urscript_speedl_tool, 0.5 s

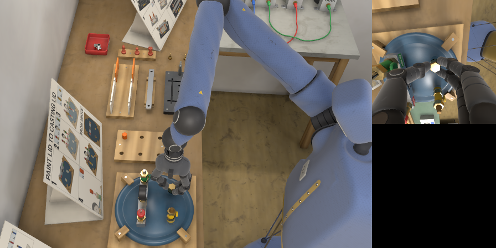R 42 1307 801, 0 100 0, 99 0 -16, 12, tips 0 -18 175, 15 16 177, -15 17 177. Base. Camera 1389, 5 77 64, 100 -7 0

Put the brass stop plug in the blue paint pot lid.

speedl(in_tool([0.005, 0.002, 0.000, 0.00, 0.00, 1.81]), a=5)
rq_move(255)
set_thumb([0.000, 0.000, 0.000])
set_index([0.000, 0.000, 0.000])
set_middle([0.000, 0.000, 0.000])
set_base([0.000, 0.000, 0.000])
